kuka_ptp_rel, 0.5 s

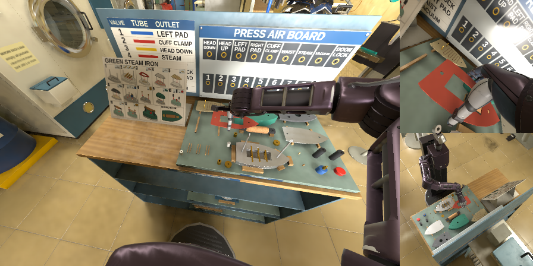R joints 108 21 -116 102 -121 62 -89, 553 -3 122, 4 1 -100, 100 5 4, 81, tips 13 -14 102, 18 93 103, 4 90 107, -11 89 102, -28 96 79. Torso joints 729. Base. Head 14 50. Camera 127 18 516, 63 16 -76, 25 -97 0

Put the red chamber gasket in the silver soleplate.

PTP_REL {A1 10.10, A2 18.61, A3 0.26, A4 10.15, A5 8.54, A6 -0.21, A7 -14.88}
GRIP(78.3)
